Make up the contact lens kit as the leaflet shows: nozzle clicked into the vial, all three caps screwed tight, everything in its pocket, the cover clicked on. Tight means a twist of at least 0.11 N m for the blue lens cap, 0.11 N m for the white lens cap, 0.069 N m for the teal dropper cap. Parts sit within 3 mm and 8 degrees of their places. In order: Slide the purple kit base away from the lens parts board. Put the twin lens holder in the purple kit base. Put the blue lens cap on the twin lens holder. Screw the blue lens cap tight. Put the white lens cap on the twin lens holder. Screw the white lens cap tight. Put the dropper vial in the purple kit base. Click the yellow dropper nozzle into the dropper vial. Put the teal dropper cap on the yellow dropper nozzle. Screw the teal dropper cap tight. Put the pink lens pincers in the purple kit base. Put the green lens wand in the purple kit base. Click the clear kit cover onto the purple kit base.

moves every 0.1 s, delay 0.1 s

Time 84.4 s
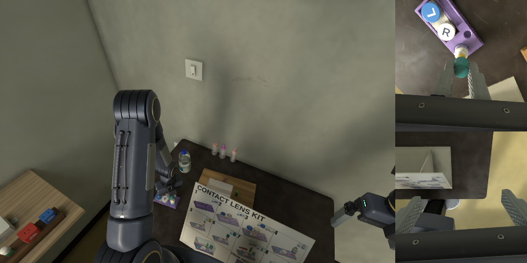C544 R598617285500600500592500460110e579535212 L467696347500600500589500545019e462560335

L499500500500501500500
hold
hold
L500503499
L499507500
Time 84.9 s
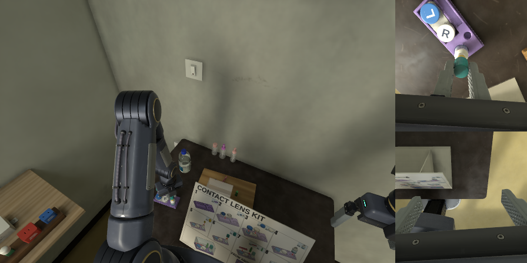C544 R598617285500600500592500460110e579535212 L467697347500600500590500544019e462561336

L499510500
L500511500500500499500
L500511499
L499513499500503500500
L499511499500522501500
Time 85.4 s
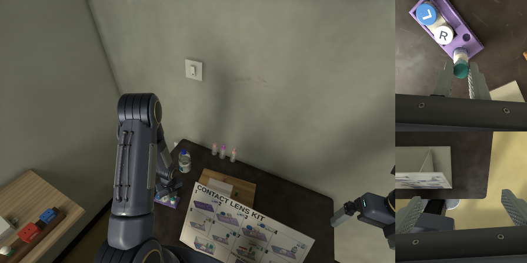C544 R598617285500600500592500460110e579534213 L467701348501600500590499544019e462564339

L500503498500543500500
L499502499500554500500
L499502499500557500500
L499502499500556500500
L499502499500557500500
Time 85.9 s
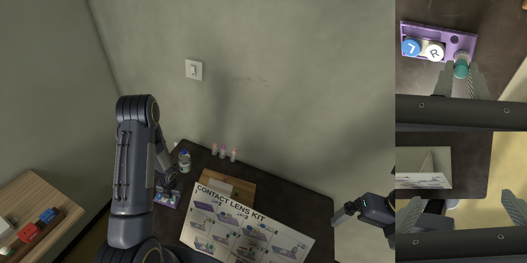C544 R598617285500600500592500460110e579535212 L467702348500600500594500466019e460566340

L499503498500557500500e483505502
L498503498500557501500
L498503499500557501500
L498503499500557501500
L497503499500557501500
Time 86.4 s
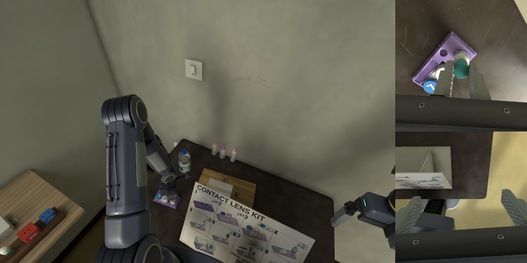C544 R598616285500600500592500460110e579535212 L467702348500600500520500402019e451567340

L497503499500556501500
L497503500500556500500
L497503500500557500500
L497503501501558501500
L498503501501558501500
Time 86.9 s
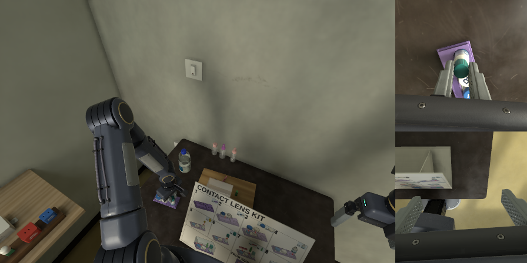C544 R598616285500600500592500460110e579535213 L467702347501600500428500431019e441570339

L498504501501558501500
L498504501501553500500
L498504501501535500500
hold
hold
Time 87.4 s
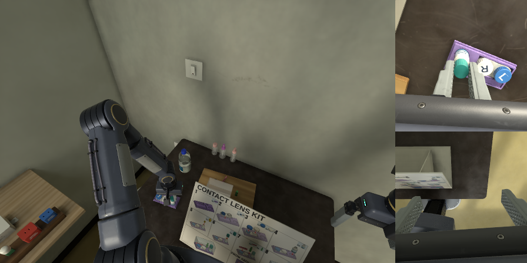C544 R598616285500600500592500460110e580535213 L467702347501600500400501505019e437572339

hold
L499502502500500501510
L499500502500500501509
hold
L499500501501497500500
L499500500501478500500e501500501
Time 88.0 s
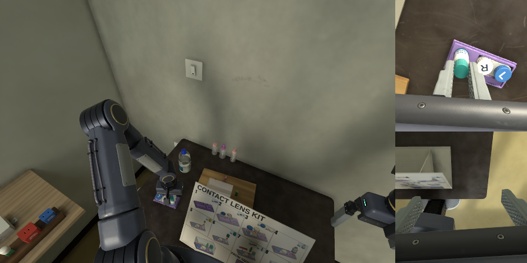C544 R598616285500600500592500460110e580535212 L467702347500600499400500505019e436572339

L500499500501458500500
L500499499500446500500
L500499499500445500500
L500499500500444500500
L500499499500444500500
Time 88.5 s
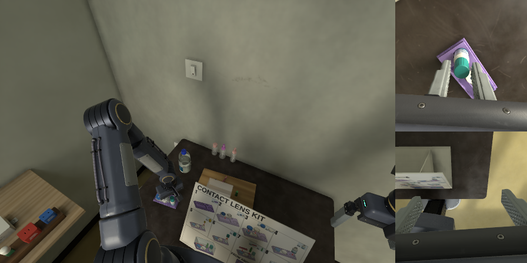C544 R598617285500600500592500460110e580535212 L467702347500600500427500432028e441570339

L500499499500445500500
L500499499500445500500
L500500499500444500500e517496501
L500500499500445500500
L500500499500445500500
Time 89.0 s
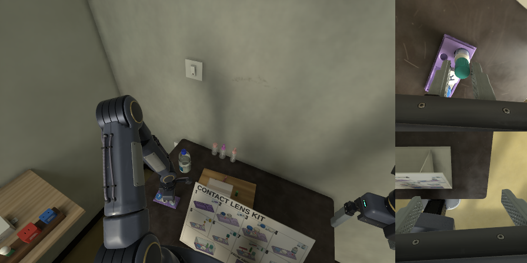C544 R598617285500600500592500460110e579535212 L467702347500600500509500400028e448568340

L500499499500444500500
L500499499500444500500
L499500499500445500500
L499500499500445500500
L500500500500445500500
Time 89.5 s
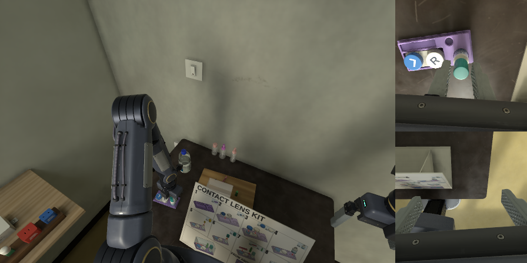C544 R598617285500600500592500460110e579535212 L467702347500600500589500455028e458566340

L500499500500444500500
L500499499500449500500
L499499499500467500500
L500500499
hold
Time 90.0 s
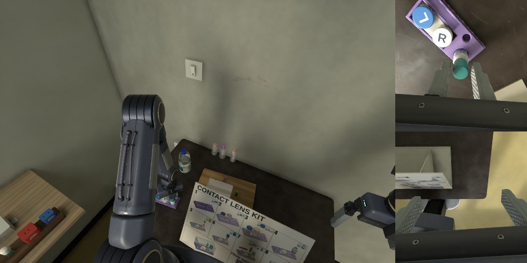C544 R598617285500600500592500460110e579535212 L467702347500600500592500540028e463566339

hold
L500499499500500499472
L500499498
L499500498500500500500
L500500499500504500500
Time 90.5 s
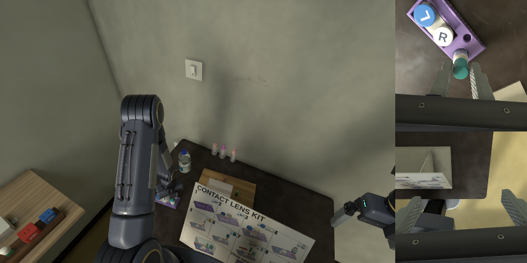C544 R598617285500600500592500460110e579535212 L467702347500600500591500541020e463566339

L500501499500522500500
L500502499501541500500
L500502499501552500500
L499502499500553500500
L499502499500553500500
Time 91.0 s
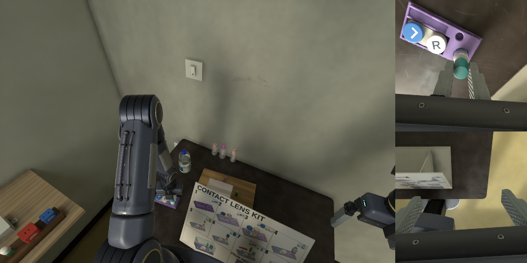C544 R598617285500600500592500460110e579535212 L467702347500600501600500494019e461566340

L499502499500554500500e486504502
L499502499500553501500
L499502499500553501500e484505502
L499502499500554500500
L499502499500554500500
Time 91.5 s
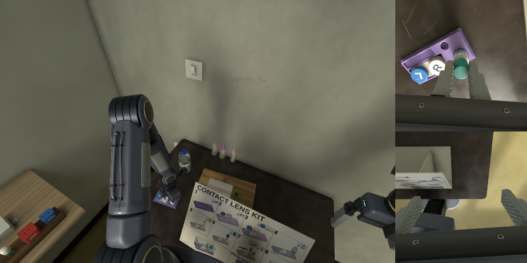C544 R598617285500600500592500460110e579535212 L467702347500600500553500415019e454567340

L499502499501554500500
L499502499501555500500
L499502500500554500500
L500502500500553500500
L500502500500554500500
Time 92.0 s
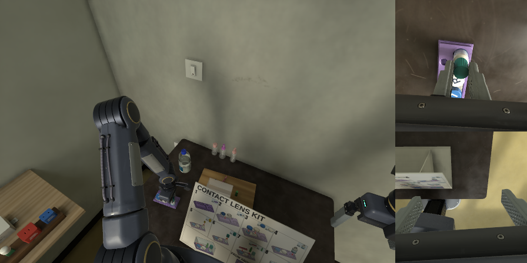C544 R598617285500600500592500460110e579535212 L467702347500600500461500408019e444569340

L500502499501554500500
L499502499501554500500
L499502499500550500500
L500502500500532500500
L500502500500514500500
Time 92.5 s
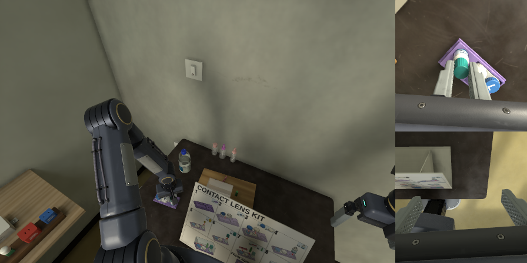C544 R598617285500600500592500460110e579535213 L467703347500600500403500477019e439571340

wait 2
L499501499500500500510
L499500499500500500509
hold
L500500499500496499500
L500499499500479500500e500500500
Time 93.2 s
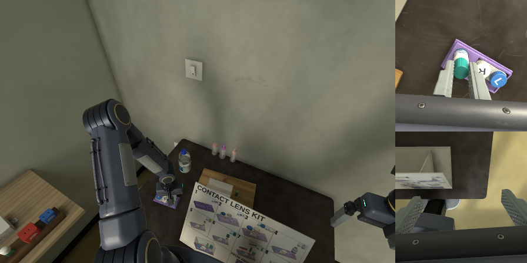C544 R598617285500600500592500460110e580535212 L467703347500600500401500490019e438571339

L499498500500460500500
L500498500500449500500
L500499499500447500500
L500500499500448500500
L500500499500448500500
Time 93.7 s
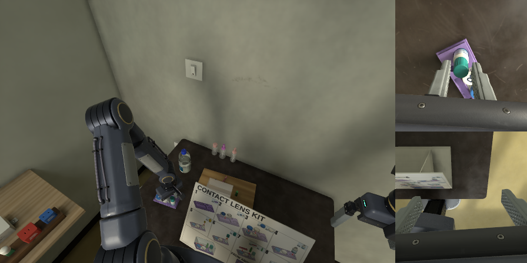C544 R598617285500600500592500460110e580535212 L467702347500600500429500430028e441570339

L500499499500448500500
L500499499500448500500
L500499499500448500500e516496500
L500500499500447500500
L500500499500448500500
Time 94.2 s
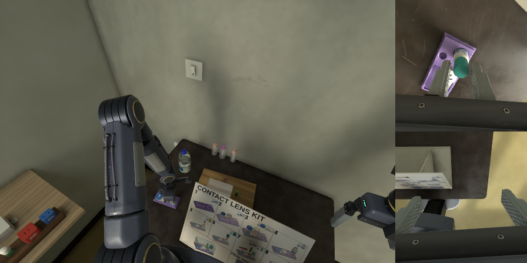C544 R598617285500600500592500460110e580535212 L467702347500600500515500401028e450567340

L500500499500447500500
L500499499500448500500
L499499499500448499500
L499500499500449499500
L500500499500452500500
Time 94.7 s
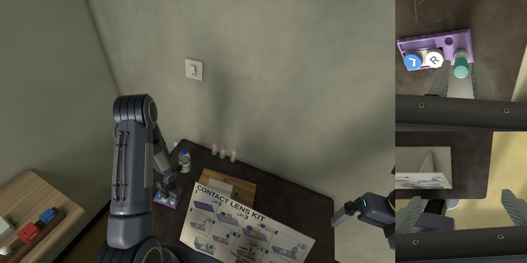C544 R598616285500600500592500460110e579535212 L467702347500600500589500454028e458566339

L500500499500469500500
L500499499500489500500
hold
L500499500500500500500
hold
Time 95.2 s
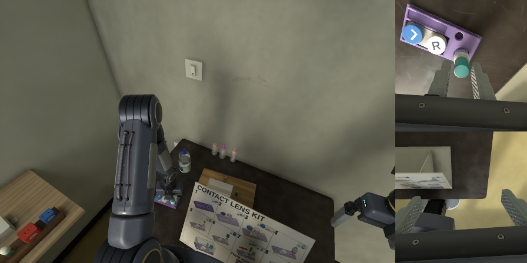C544 R598616285500600500592500460110e579535212 L467702347500600500600500499028e461566339

L500500500500500500472
hold
hold
hold
hold
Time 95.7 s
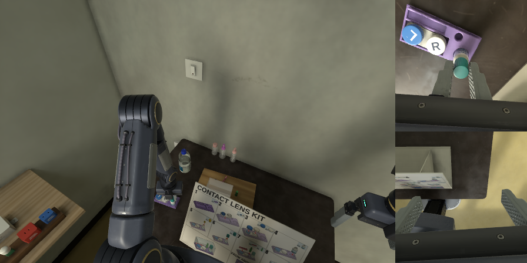C544 R598616285500600500592500460110e579535212 L467702347500600500600500499020e461566339

hold
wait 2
L499499499500504500500
L499501499500520500500
L500502499500538500500
L500502499500548500500
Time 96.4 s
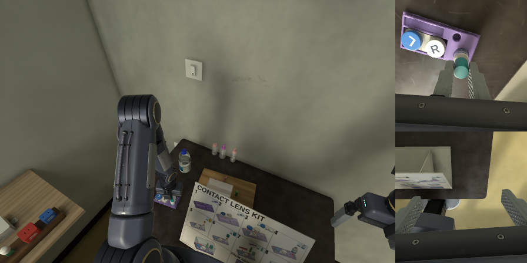C544 R598617285500600500592500460110e579535212 L467702347500600500598500480019e461566340

L500502499500551500500
L500502499500550500500e483504502
L500502499500549500500
L500502499500550500500
L500502500500550500500
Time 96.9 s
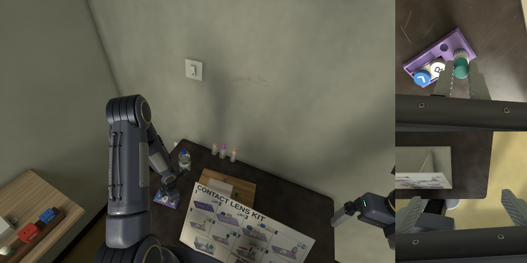C544 R598617285500600500592500460110e580535212 L467702347500600500546500411019e453567340

L500502500500551500500
L499502500500550500500
L499502499500550499500
L499502499500550499500
L500502500501551500500
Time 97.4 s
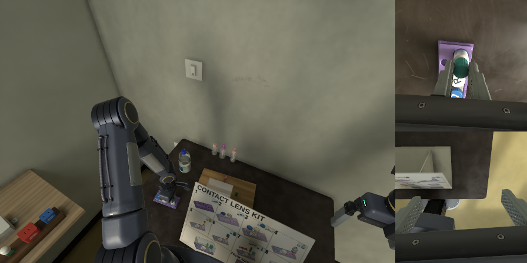C544 R598617285500600500592500460110e579535212 L467703347500600500459500409019e444569340

L500502500501550500500
L500502500500551500500
L500502500500548500500
L500502499501530500500
L500502499501512500500
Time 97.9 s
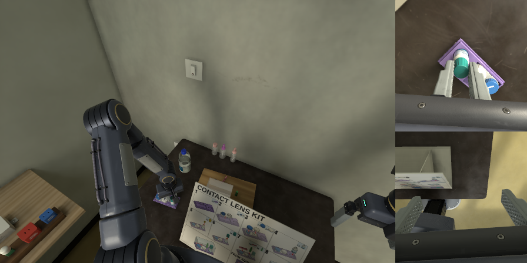C544 R598617285500600500592500460110e580535213 L467703347500600500404500471019e438572340

hold
hold
L499501500500500499510
L499501500500500499509
hold
